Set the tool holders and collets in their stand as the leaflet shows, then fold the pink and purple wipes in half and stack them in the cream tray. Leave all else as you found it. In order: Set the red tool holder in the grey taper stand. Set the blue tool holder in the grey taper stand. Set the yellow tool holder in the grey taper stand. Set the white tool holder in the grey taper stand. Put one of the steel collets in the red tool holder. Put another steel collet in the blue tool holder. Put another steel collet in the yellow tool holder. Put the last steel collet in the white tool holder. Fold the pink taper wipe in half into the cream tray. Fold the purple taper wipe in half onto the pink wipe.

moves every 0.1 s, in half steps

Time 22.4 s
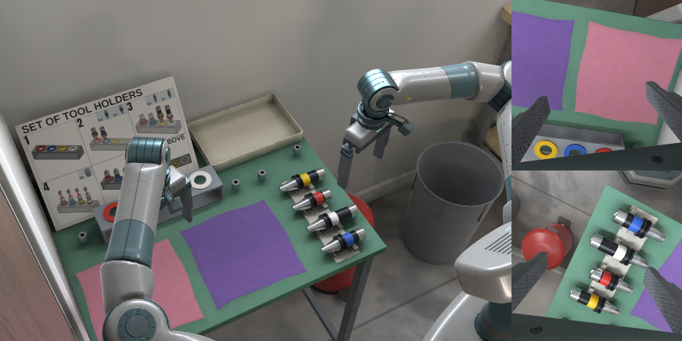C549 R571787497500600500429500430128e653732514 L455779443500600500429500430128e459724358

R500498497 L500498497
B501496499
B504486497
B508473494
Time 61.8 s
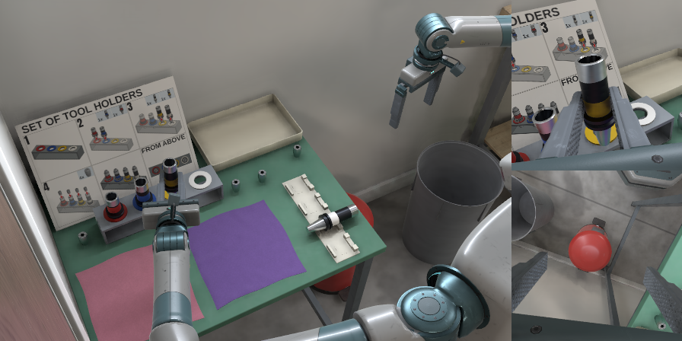C549 R611787547500600500423500436128e694732557 L452795501489525596599501512034e479760354

L489504555
L498496528
hold
hold
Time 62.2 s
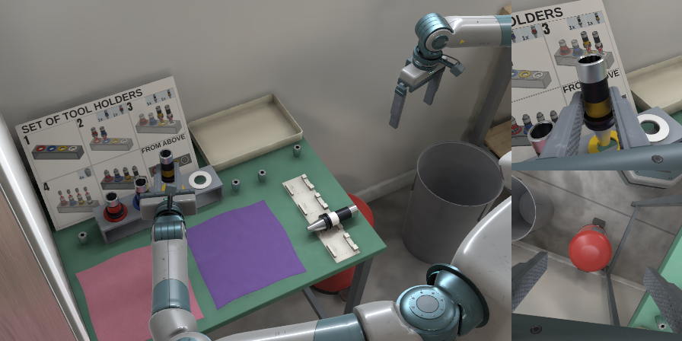C549 R611787547500600500423500436128e694732557 L450796508488524596599500513034e478762361

hold
hold
hold
L510514502
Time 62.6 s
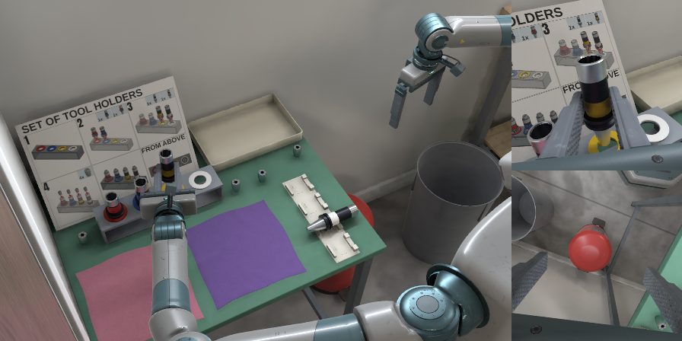C549 R611787547500600500423500436128e694732557 L450796508488524596599500513034e478762361

L513536502
L513558502
L508566501
L507560499
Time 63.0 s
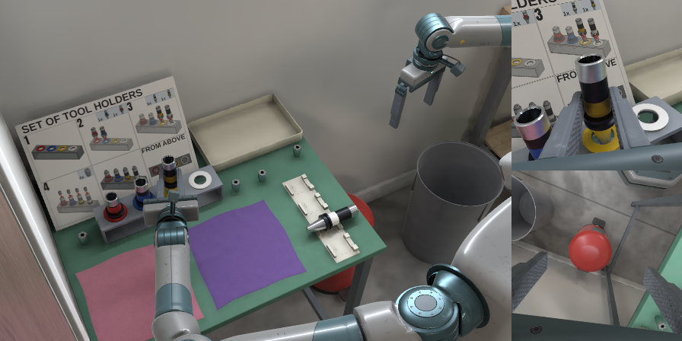C549 R611787547500600500423500436128e694732557 L451804509488524596599500512034e478768362

L506546498
L504524499
L506510500
hold
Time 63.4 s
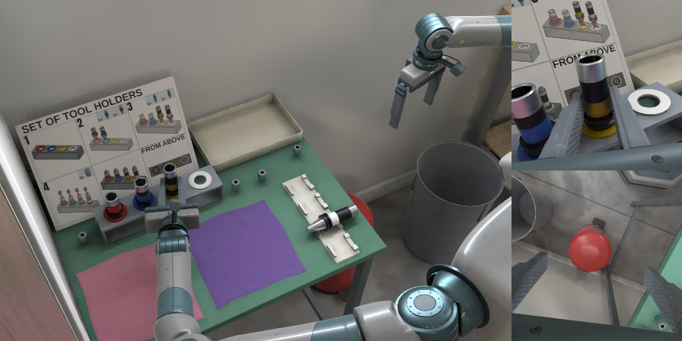C549 R611787547500600500423500436128e694732557 L451810508488524596599500513034e478769364

hold
hold
L504496499
hold
hold
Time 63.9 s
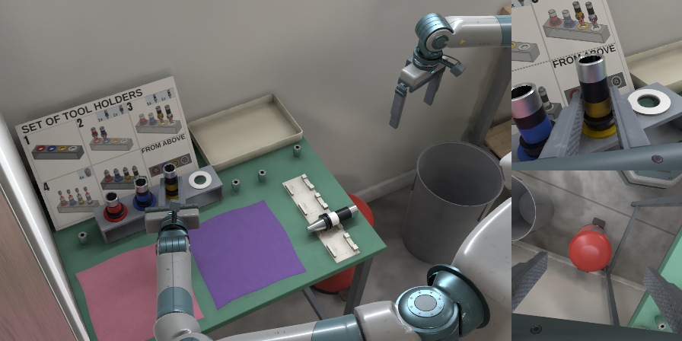C549 R611787547500600500423500436128e694732557 L451810508488524596599500513034e478769364

L504496499501500502500
L506498500500500500516
hold
hold
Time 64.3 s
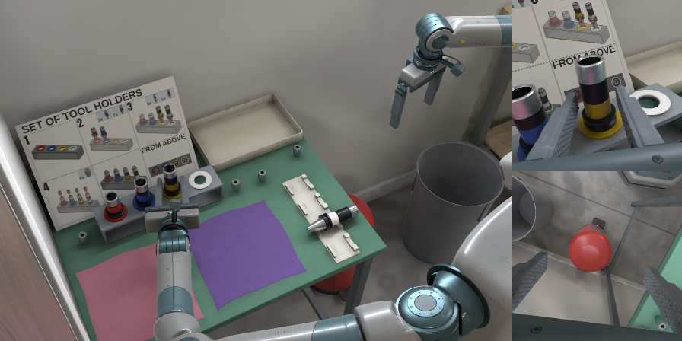C549 R611787547500600500423500436128e694732557 L451810508488523596599500513050e478769364

hold
L503498497
L507486478
L510468454500500500504e510504451
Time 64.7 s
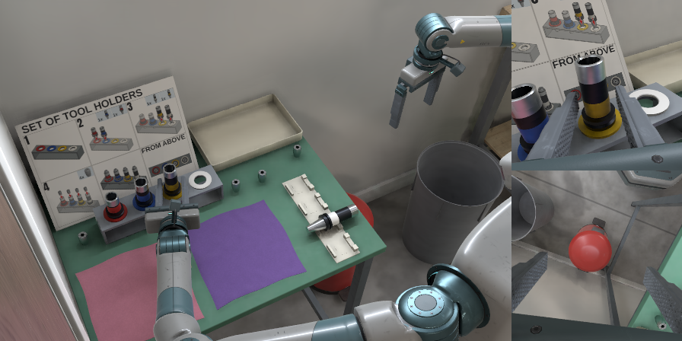C549 R611787547500600500423500436128e694732557 L451810507488524596599500513050e478768363

L514436437e516508427
L518406436501500502504e513496424
L537396451494506505500
L560408471484512512500
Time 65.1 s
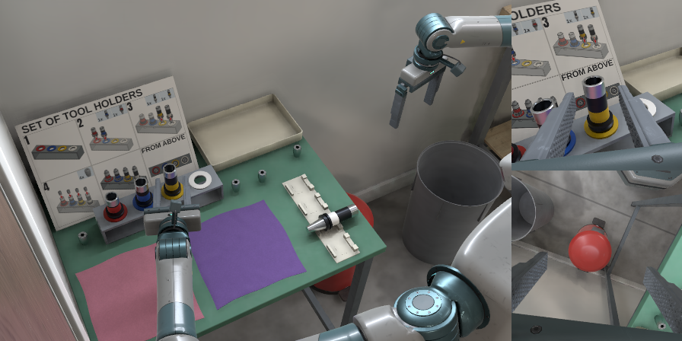C549 R611787547500600500423500436128e694732557 L454796497488525596599502512056e480768351

L582440487472518517500
L595470493466522519500
L602496495462526520500
L605510495461526519500
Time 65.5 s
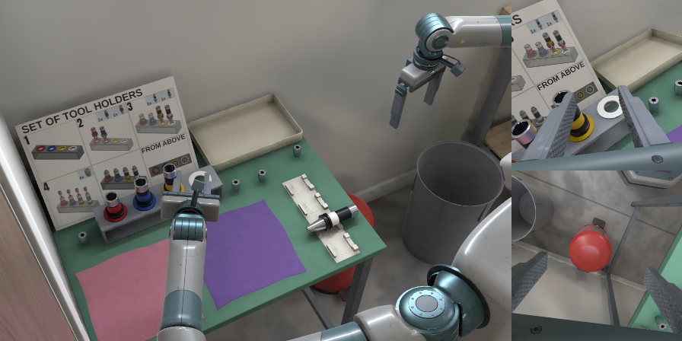C549 R611787547500600500423500436128e694732557 L469791496496542591599514498056e480761350

L606518497459528520500
L606522497460526522500
L606522497460526522500e486472560
L605522495460526522500
